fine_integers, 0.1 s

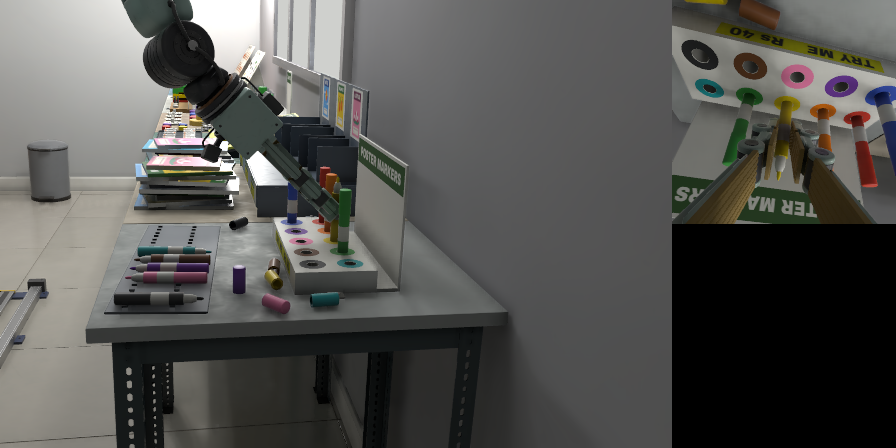R 1017 -266 103, 70 9 -71, -12 99 0, 16. Base. Camera 823 -1379 388, 18 94 -27, 98 -18 4
101712,-26566,10269,-1435,23508,639,1633,0,0,0

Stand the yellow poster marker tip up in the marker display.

101725,-26569,9658,-1430,23500,635,44,3,-11,1
